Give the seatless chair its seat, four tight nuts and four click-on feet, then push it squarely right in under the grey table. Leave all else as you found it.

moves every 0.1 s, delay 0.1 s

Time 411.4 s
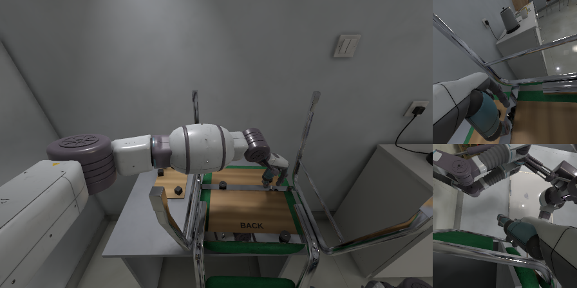C536 R579677303430537561429467438000t583618598i533601630m507605637e602650185 L554639375500600500416500445016t513467653i533417655m509444587e425569325 E500535

Lt505488498i498512498
Lt503482497i501518497
Lt498485497i502515496
hold
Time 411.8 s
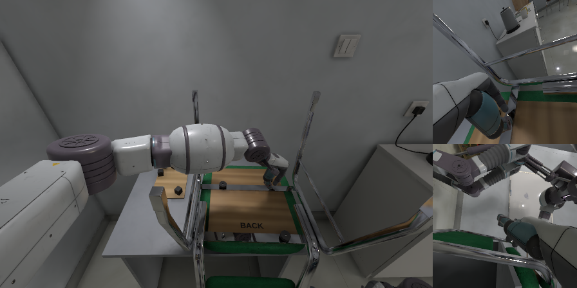C536 R579677303430537561429467438000t583618598i533601630m507605637e602650185 L554639375500600500416500445000t523455650i525430652m509444587e425569325 E500535

Lt496496499i502504499
Lt496497500i503503500
Lt496496500i505503500
Lt496494500i505504499
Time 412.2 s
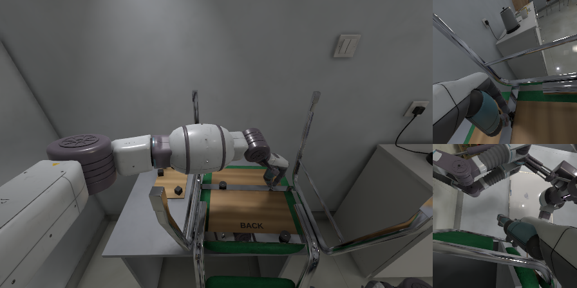C536 R579677303430537561429467438000t583618598i533601630m507605637e602650185 L554639375500600500416500445000t518450650i528435651m509444587e425569325 E500535

Lt496494500i504504499
Lt497494500i503504499
Lt498495500i502504499
Lt490512503i507489504
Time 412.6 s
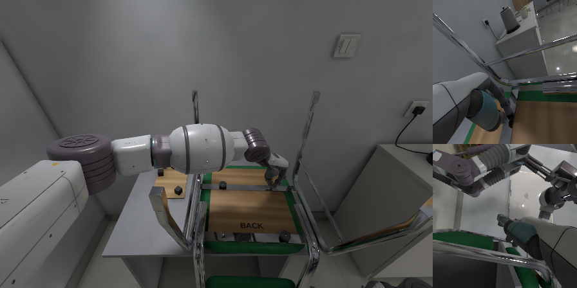C536 R579677303430537561429467438000t583618598i533601630m507605637e602650185 L554639375500600500416500445000t513444650i534440650m509444587e425569325 E500535

Lt489515503i509486505
Lt490514502i508487504
L500501500t498510500i502492501
Lt507510500i493491500
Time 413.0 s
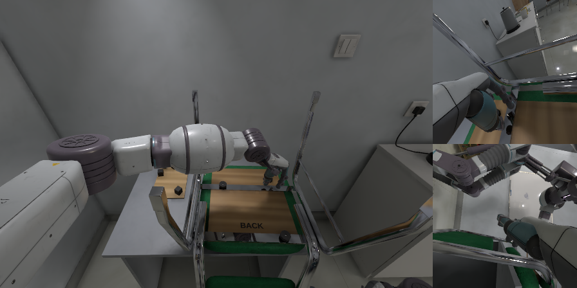C536 R579677303430537561429467438000t583618598i533601630m507605637e602650185 L554639375500600500416500445002t502458653i543426655m509444587e425569325 E500535

Lt515511500i486490500
Lt517508500i484493500
Lt512502500i489499500
Lt506492498i495509498
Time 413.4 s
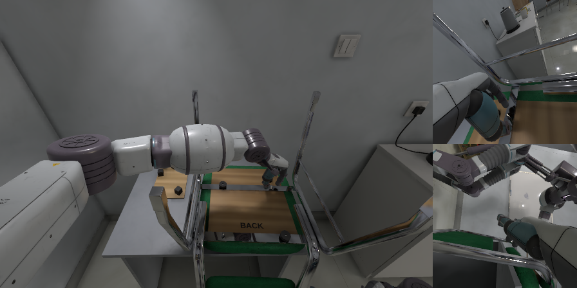C536 R579677303430537561429467438000t583618598i533601630m507605637e602650185 L554639375500600500417500445018t516468653i529416655m509444587e425569325 E500535

Lt503484497i500516497
Lt502483496i501517496
Lt497489497i502511497
Li502505498
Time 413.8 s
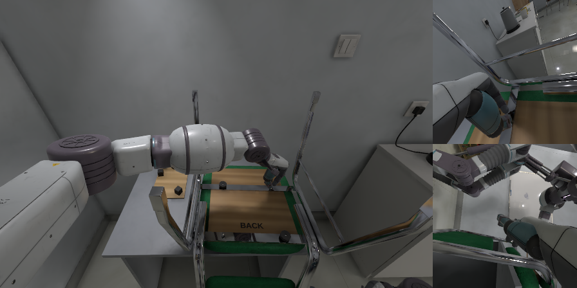C536 R579677303430537561429467438000t583618598i533601630m507605637e602650185 L554639375500600500416500445000t523453650i525433652m509444587e425569325 E500535

Lt495497500i503503499
Lt496496500i504503499
Lt495495500i504504499
Lt496494500i504504500
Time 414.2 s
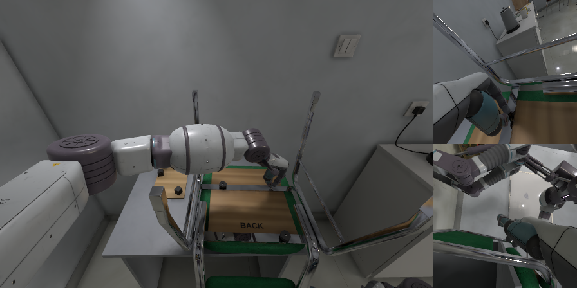C536 R579677303430537561429467438000t583618598i533601630m507605637e602650185 L554639375500600500416500445000t517450649i529435651m509444587e425569325 E500535

Lt497494500i504504500
Lt498495501i503504500
Li501504499
Lt489514503i508487504
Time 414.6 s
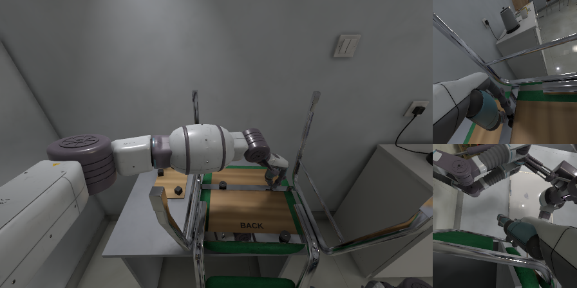C536 R579677303430537561429467438000t583618598i533601630m507605637e602650185 L554639375500600500416500445000t513443650i534440651m509444587e425569325 E500535

Lt488516502i510484504
Lt491515501i507486503
Lt502512500i497490501
Lt512511500i488490500
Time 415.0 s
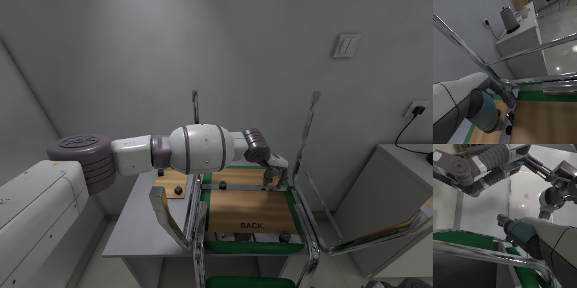C536 R579677303430537561429467438000t583618598i533601630m507605637e602650185 L554639375500600500416500445004t502459652i543425655m509444587e425569325 E500535

Lt518510500i484491500
Lt515505500i487496500
Lt508496499i493505499
Lt504486498i499514498
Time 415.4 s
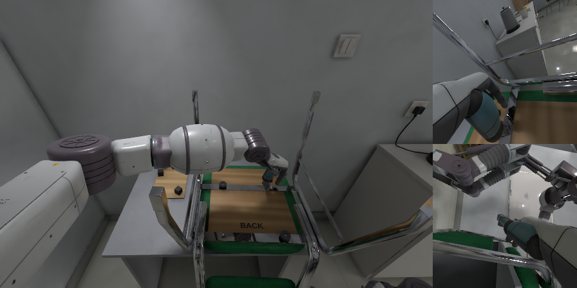C536 R579677303430537561429467438000t583618598i533601630m507605637e602650185 L554639375500600500417500445019t521469653i525416655m509444587e425569325 E500535

Lt502482496i501518496
Lt498486497i502514497
Lt497493498
hold
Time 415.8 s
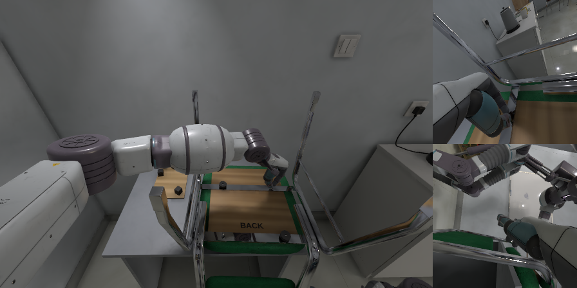C536 R579677303430537561429467438000t583618598i533601630m507605637e602650185 L554639375500600500416500445000t522452649i526434651m509444587e425569325 E500535

Lt498498500
Li501502499
hold
Lt498498499i501502499
Li501502499
Lt498498499
Lt502501500i501498500
Lt500509502i501490502
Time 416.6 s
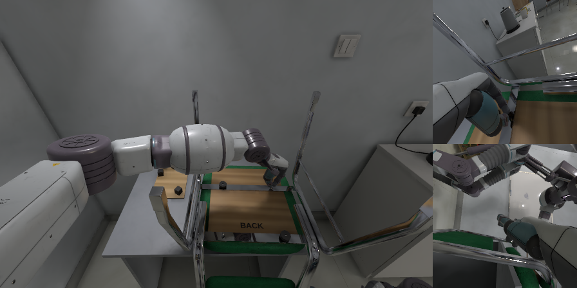C536 R579677303430537561429467438000t583618598i533601630m507605637e602650185 L554639375500600500416500445000t518450649i528435651m509444587e425569325 E500535

Lt498517504i502483504
Lt497517503i501484503
Lt500511502i499490502
Lt503505500i497496500
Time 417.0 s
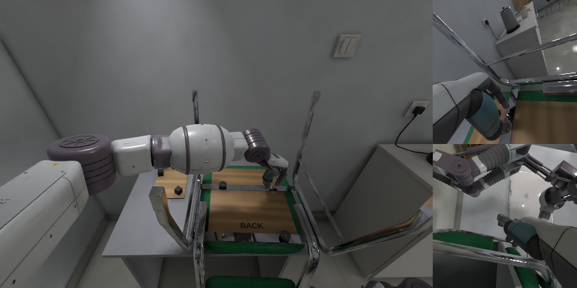C536 R579677303430537561429467438000t583618598i533601630m507605637e602650185 L554639375500600500416500445016t517467653i529417655m509444587e425569325 E500535

Lt505502500i495499500
Lt501500500i499500500
Li499500500m500501502
Lt501500500i497499500m500501505
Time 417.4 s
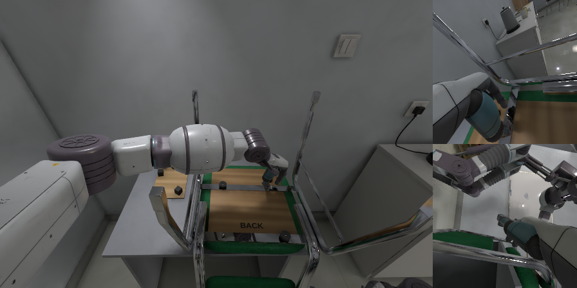C536 R579677303430537561429467438000t583618598i533601630m507605637e602650185 L554639375500600500416500445020t520470653i526415655m509444587e425569325 E500535

Lm500501506
Lt502501500
L500499500i499499500
L500498501
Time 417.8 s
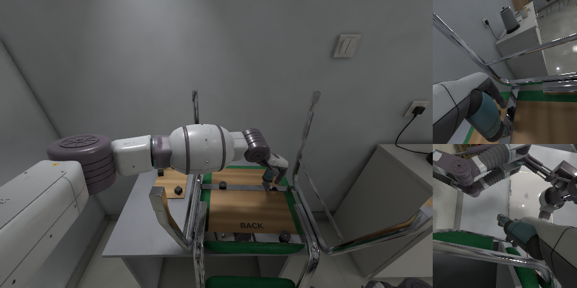C536 R579677303430537561429467438000t583618598i533601630m507605637e602650185 L554639375500600500416500445020t521470653i523414655m509445593e425569325 E500535

L500498501
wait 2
Lt500498500i500502500
Lt500496500i501505500
Lt500496500
Lt500496500i501505500
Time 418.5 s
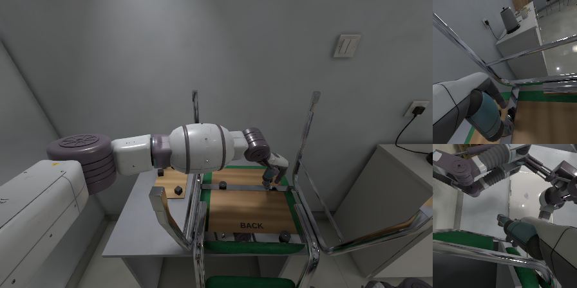C536 R579677303430537561429467438000t583618598i533601630m507605637e602650185 L554639375500600500416500445018t522468653i523416655m509445593e425569325 E500535

Lt499497500i500505500
Lt499497500i500505500
Lt500497500i500505500
Lt500496500i500505500
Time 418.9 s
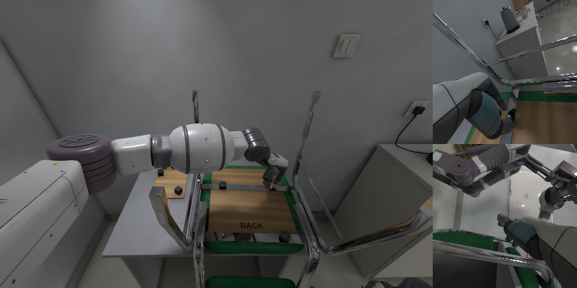C536 R579677303430537561429467438000t583618598i533601630m507605637e602650185 L554639375500600500416500445010t521464653i523422655m509445593e425569325 E500535

Lt500496500i500505500
Lt500496500i501505500
Lt500496500i501505500
Lt500496500i501505500
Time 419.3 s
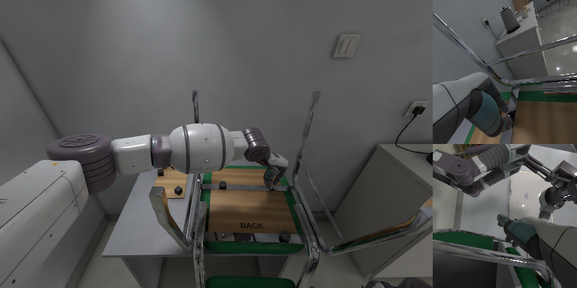C536 R579677303430537561429467438000t583618598i533601630m507605637e602650185 L554639375500600500416500445003t521460653i524428655m509445593e425569325 E500535

Lt500496500i500505500
Lt500496500i500504500
Lt500496500
Lt500496500
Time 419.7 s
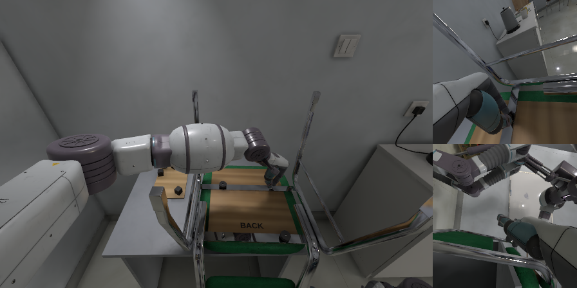C536 R579677303430537561429467438000t583618598i533601630m507605637e602650185 L554639375500600500416500445000t522455653i525433655m509445593e425569325 E500535

Lt500496500
Lt500496500
Lt500497499i501505499m500500499
Lt501493497i502510497m500500496
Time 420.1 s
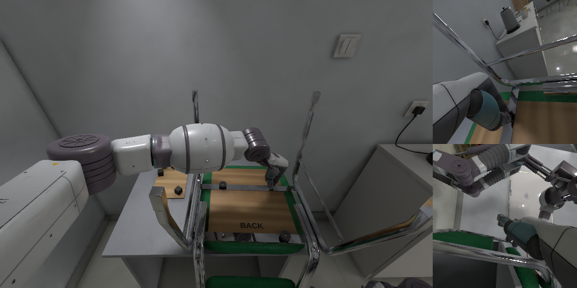C536 R579677303430537561429467438000t583618598i533601630m507605637e602650185 L554639375500600500416500445000t522451654i525434656m509445593e425569325 E500535

Lt501488495i502515495
Lt501486495i502515494m500500496
Lt501487496i502513495m500500496
Lt501486496i502513495m500500496
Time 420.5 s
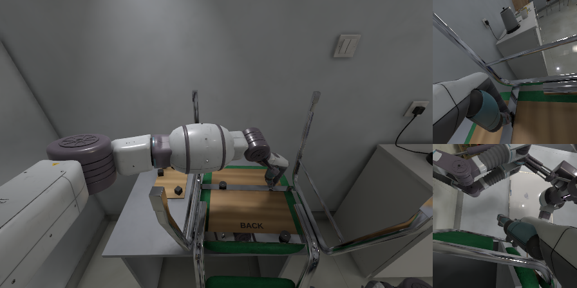C536 R579677303430537561429467438000t583618598i533601630m507605637e602650185 L554639375500600500416500445000t521451653i525437655m509445589e425569325 E500535

Lm500500496
Lm500500496
Lt502487495m500500496
Lm500500496
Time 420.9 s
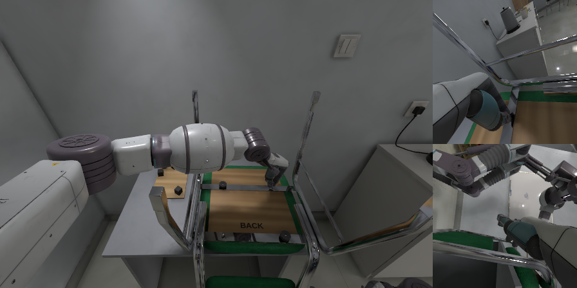C536 R579677303430537561429467438000t583618598i533601630m507605637e602650185 L554639375500600500416500445000t521450653i525436655m509445583e425569325 E500535

hold
Lm500499498
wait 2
Lt502488496
Li502513495
Lt501489497i502512496
hold
Lt501490497i502511496
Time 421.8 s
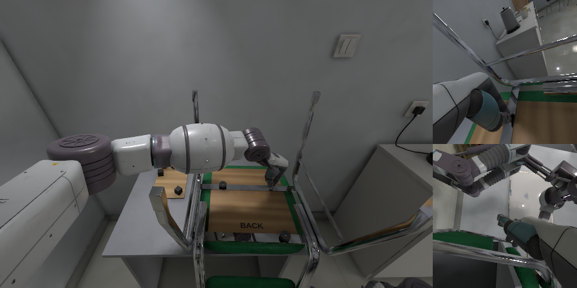C536 R579677303430537561429467438000t583618598i533601630m507605637e602650185 L554639375500600500416500445000t521450653i525436655m509444579e425569325 E500535

Lt501494498i501506498
Lt501497499i500501499m500501504
Lt501495499i500501500m500501507
Li500502500m500501507
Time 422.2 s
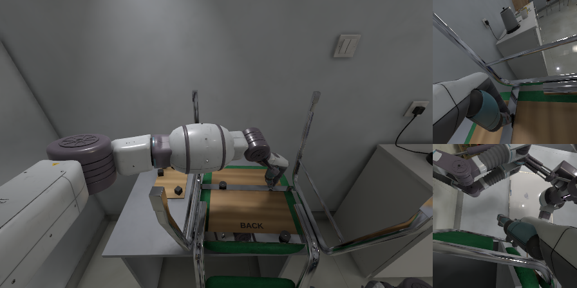C536 R579677303430537561429467438000t583618598i533601630m507605637e602650185 L554639375500600500416500445000t521453653i525438654m509444580e425569325 E500535

Lm500501505
Lt501489497i501509497m500500501
Lt501488496i502511496m500500497
Lm500500496
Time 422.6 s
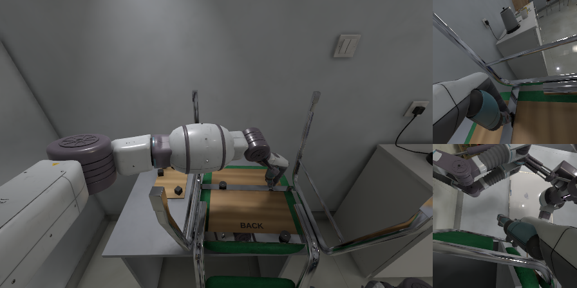C536 R579677303430537561429467438000t583618598i533601630m507605637e602650185 L554639375500600500416500445000t521450653i525435655m509446587e425569325 E500535

Lm500500496
Lt502490497m500500496
hold
L500496500t501494498i501507498m500500499
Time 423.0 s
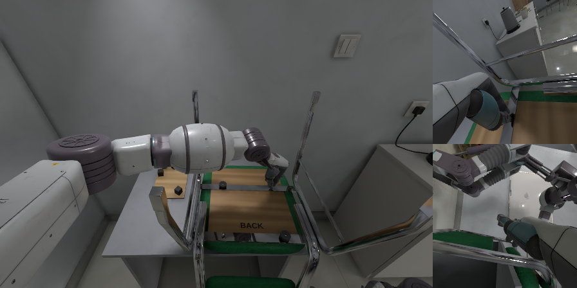C536 R579677303430537561429467438000t583618598i533601630m507605637e602650185 L554639375500600500416500445000t521450653i525435655m509445582e425569325 E500535

L500490501t501507500i499493500m500500505
L500484503500503500500t501521501i498482500m500500507
L499482506500507500500t501523500i497476500m500500508
L499486510500512500500m500500504
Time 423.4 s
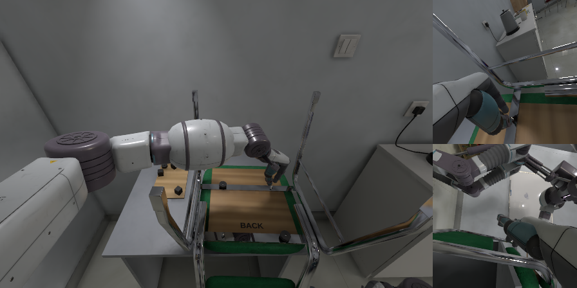C536 R579677303430537561429467438000t583618598i533601630m507605637e602650185 L554634376500600500415500447007t522462654i524424655m509446586e425567325 E500535

L499493513500516500500m500500503
L499498515500518500500m500500503
L499499516500519500500e513502502
L499500516500518500500m500500503
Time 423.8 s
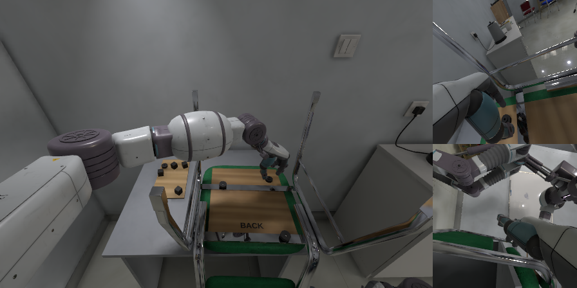C536 R579677303430537561429467438000t583618598i533601630m507605637e602650185 L554631381500600500405500468025t522474653i522410655m509446591e427566326 E500535

L499499515500517500500i500500499
L499501512500514500500
L500500509500510500500
L500500504500506500500
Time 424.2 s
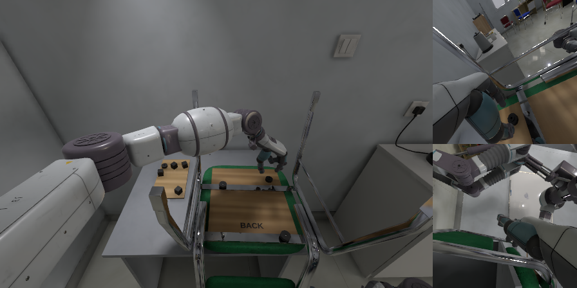C536 R579677303430537561429467438000t583618598i533601630m507605637e602650185 L553631387500600500400500490026t522474653i522410654m509446593e433569326 E500535

hold
hold
hold
L501501500503500500500
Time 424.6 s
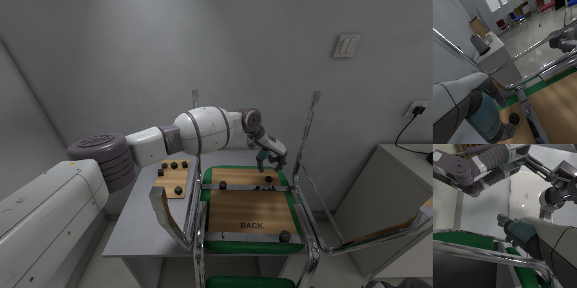C536 R579677303430537561429467438000t583618598i533601630m507605637e602650185 L553631388500600500400500494026t522474653i522410654m509446593e435570326 E500535

L501501499506500501500
L501502498511501501500
L501502497515501501500e485491500
L501504495517501500500
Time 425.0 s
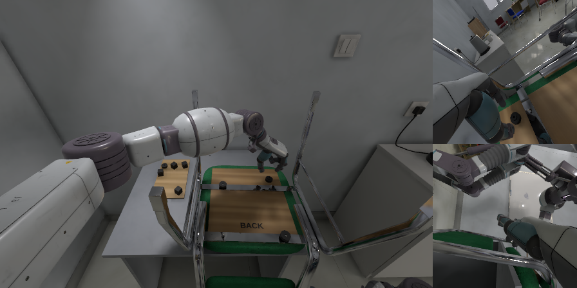C536 R579677303430537561429467438000t583618598i533601630m507605637e602650185 L554631388499600508400500494026t522474653i522410654m509446593e433569326 E500535

L501503495519501500500
L501505495519502500500
L502505495519502501500
L502508496519501501500
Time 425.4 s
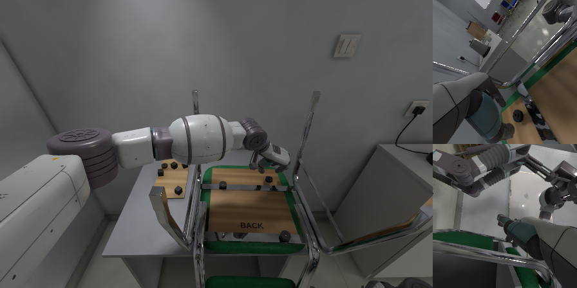C536 R579677303430537561429467438000t583618598i533601630m507605637e602650185 L554633387499593537400500497026t522474653i522410654m509446593e427566326 E500535

L502511496519501500500
L501516496516502500500
L501517497513502500500e496520494
L501515499508501500500e499516495
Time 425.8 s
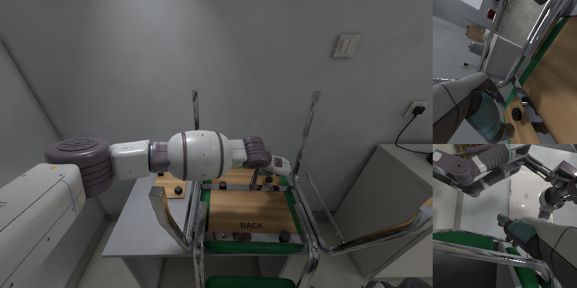C536 R579677303430537561429467438000t583618598i533601630m507605637e602650185 L555637386499582557400500498026t522474653i522410654m509446593e423571324 E500535

L501512499504500500500e500511497
L500507500
hold
hold
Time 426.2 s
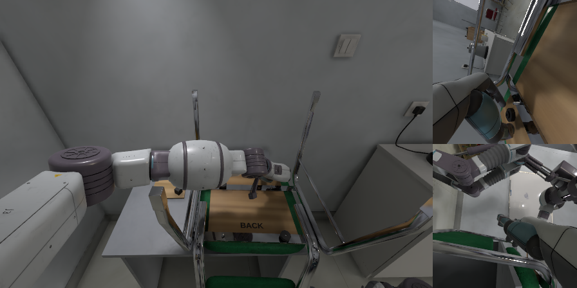C536 R579677303430537561429467438000t583618598i533601630m507605637e602650185 L555642386499578563400500499026t522474653i522410654m509446593e423576323 E500535

hold
L499501500
L499503500
L500505499
L500506499
